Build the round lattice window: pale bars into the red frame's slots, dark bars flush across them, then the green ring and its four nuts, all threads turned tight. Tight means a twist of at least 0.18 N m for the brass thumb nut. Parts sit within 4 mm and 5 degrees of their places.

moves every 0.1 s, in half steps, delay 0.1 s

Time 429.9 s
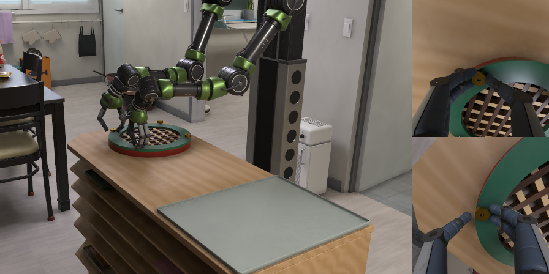C519 R405663742500600499600500507032t500475646i512524647m488525647e484612806 L437662697500600500432500574015t500516644i512485646m488483646e527603722

L504498505500536500500
L503498503500526500500
hold
hold
hold
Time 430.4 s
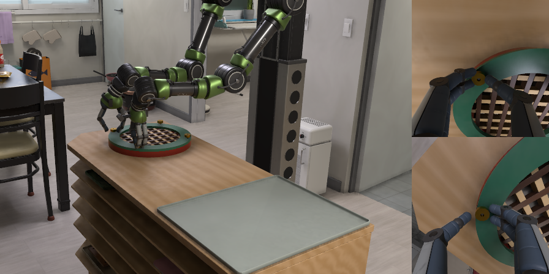C519 R406662742500600499600500507032t500475646i512524647m488525647e484612806 L437662697500600499447500585015t500516644i512484646m488484646e525601721

L503498503501502502500
hold
hold
hold
L501498502500514500500
L503498503500528500500
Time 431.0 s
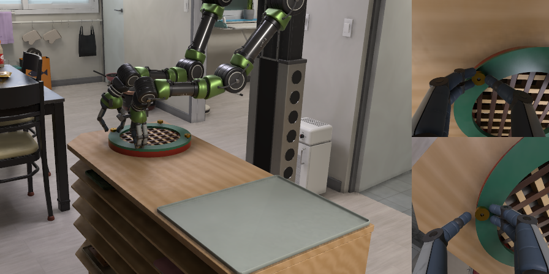C519 R406662742500600499600500507032t500475646i512524647m488525647e484612806 L438662697499600500449500586015t500516644i512484646m488484646e525601721

L503498503500540500500
L501498502500544500500
L501496502500544500500t500486494i500517493
L501496502500542500500
L498496501500532500500
